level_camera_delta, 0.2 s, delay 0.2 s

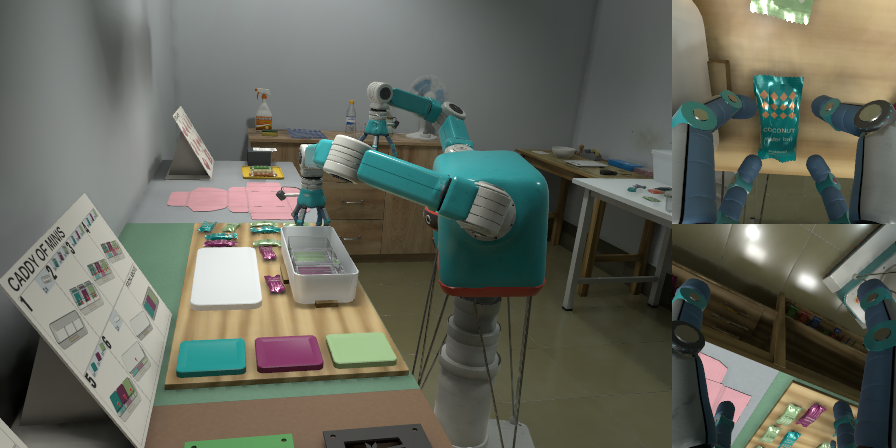R 150 330 1868, -1 100 0, -12 0 -99, 126, tips 0 -73 123, 72 0 123, 0 72 123, -72 0 123. L -47 488 1500, 1 100 0, -87 1 49, 58, tips 0 36 123, 35 0 123, 0 -35 123, -35 0 123. Base. Camera 1323, 2 30 95, 100 -5 0

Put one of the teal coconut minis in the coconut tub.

R500500500 L502503500500501501510t500508500i508500500m500491500r492500500 B500500500
